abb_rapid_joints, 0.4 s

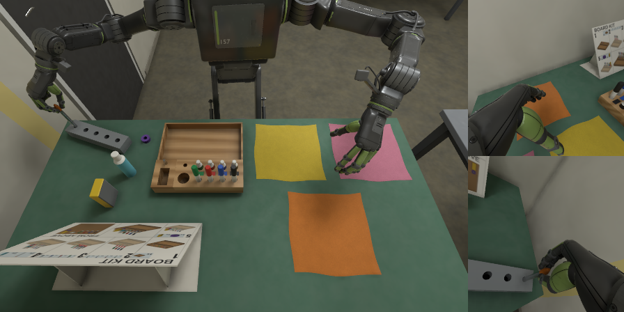R joints 134 127 -108 108 54 -78 22, 256 -662 151, 1 -5 -100, 73 -69 5, 7, tips 15 34 124, 24 54 125, 6 57 126, -10 40 60, -21 40 55. L joints 77 69 -71 101 -88 53 -147, 521 256 204, -5 -46 -89, -99 11 0, 96, tips 15 12 123, 21 -106 124, 4 -106 125, -13 -107 122, -28 -104 102. Torso joints 396. Base. Camera 858 -33 760, -51 0 -86, 4 100 -2
T_ROB_R: MoveAbsJ [133.6,126.9,-108.5,107.9,53.6,-77.9,22.1], vmax, fine, tool0;
T_ROB_R: g_MoveTo 6.6;
T_ROB_R: Set_thumb [15.5,34.0,124.2];
T_ROB_R: Set_index [23.8,54.4,124.7];
T_ROB_R: Set_middle [6.3,56.9,125.8];
T_ROB_R: Set_ring [-9.8,40.0,59.8];
T_ROB_R: Set_little [-21.2,39.5,54.5];
T_ROB_L: MoveAbsJ [77.1,68.5,-70.8,101.5,-87.9,53.2,-146.8], vmax, fine, tool0;
T_ROB_L: g_MoveTo 96.0;
T_ROB_L: Set_thumb [15.1,12.0,123.1];
T_ROB_L: Set_index [21.1,-105.6,124.2];
T_ROB_L: Set_middle [4.0,-106.2,125.3];
T_ROB_L: Set_ring [-12.5,-106.9,121.5];
T_ROB_L: Set_little [-28.1,-104.4,102.2];
Set_torso [395.8];
Set_base [0.0,0.0,0.0];

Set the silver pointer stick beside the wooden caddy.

T_ROB_R: MoveAbsJ [133.0,125.4,-105.8,108.1,55.0,-80.2,22.2], vmax, fine, tool0;
T_ROB_R: g_MoveTo 0.0;
T_ROB_R: Set_thumb [15.5,45.0,121.2];
T_ROB_R: Set_index [22.9,50.8,123.6];
T_ROB_R: Set_middle [6.0,49.4,122.7];
T_ROB_R: Set_ring [-9.8,41.7,56.4];
T_ROB_R: Set_little [-21.4,41.1,51.8];
Set_base [0.0,0.2,0.0];
